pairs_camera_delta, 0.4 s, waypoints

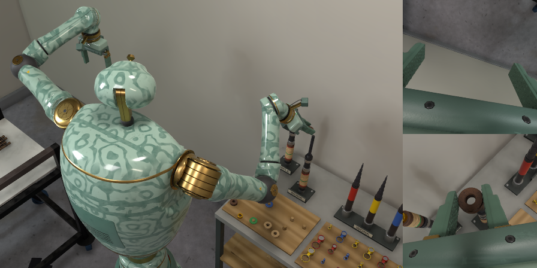R 398 -22 1696, 75 35 56, 23 66 -71, 31. L -411 -275 1822, 1 72 69, -84 -37 40, 110. Base. Camera 1536, -1 -72 -69

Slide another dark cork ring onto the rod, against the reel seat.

R: position x=+17 y=+12 z=+6 rotation rx=+0.1 ry=+0.2 rz=-0.2 grip=-9 | L: position x=+0 y=+0 z=+0 | base forward=+0 left=+0 turn_left=+0.0
